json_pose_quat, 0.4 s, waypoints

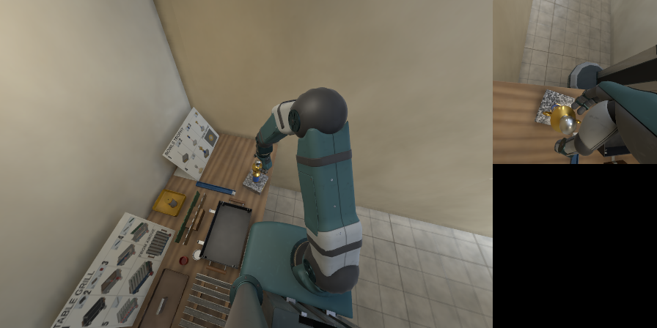R 477 245 283, 36 48 -80, -48 -64 -60, 62, tips 15 9 125, 22 86 126, 4 86 126. Camera 7 191 1026, 51 13 -85, 26 -97 0
{"arm": {"position": [0.477, 0.245, 0.283], "rotation": [0.300, -0.900, 0.301, -0.100], "gripper": 0.062, "thumb": [0.015, 0.009, 0.125], "index": [0.022, 0.086, 0.126], "middle": [0.004, 0.086, 0.126]}}

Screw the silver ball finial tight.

{"arm": {"position": [0.436, 0.209, 0.327], "rotation": [0.336, -0.922, 0.169, -0.090], "gripper": 0.080, "thumb": [0.015, -0.001, 0.124], "index": [0.021, 0.094, 0.125], "middle": [0.004, 0.094, 0.125]}}
